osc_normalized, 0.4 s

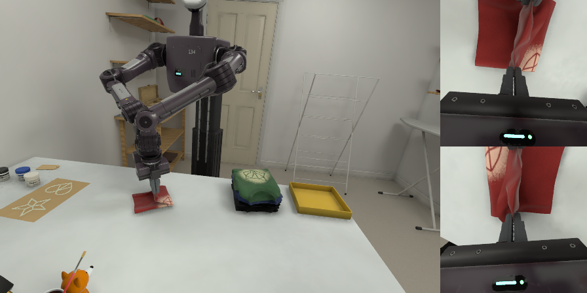R 433 40 79, -2 14 -99, 84 -54 -10, 2. L 504 127 81, -13 -2 -99, -84 54 10, 2. Base. Camera 1079 661 548, -85 -40 -34, -45 89 7

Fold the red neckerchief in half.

[0.086, -0.065, -0.109, 0.023, 0.030, 0.002, 1.00, 0.094, -0.067, -0.111, 0.021, 0.031, 0.000, 0.91, 0.000, 0.000, 0.000]
